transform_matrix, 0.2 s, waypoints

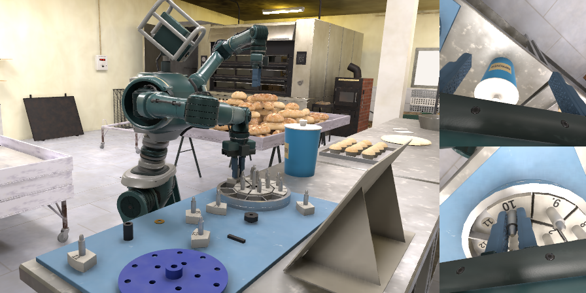R 347 -131 70, 0 1 -100, 76 65 0, 13. L 356 217 375, 0 0 -100, 0 100 0, 110. Base. Camera 540 -1359 436, -20 96 -21, 98 21 3
right matrix: -0.650 0.760 -0.004 0.347 0.760 0.650 0.010 -0.131 0.010 0.004 -1.000 0.070; gripper: 0.013
left matrix: -1.000 -0.002 0.001 0.356 -0.002 1.000 -0.001 0.217 -0.001 -0.001 -1.000 0.375; gripper: 0.110
base: 0.000 0.000 0.000

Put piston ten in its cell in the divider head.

right matrix: -0.650 0.760 -0.003 0.347 0.760 0.650 0.011 -0.131 0.010 0.005 -1.000 0.066; gripper: 0.000
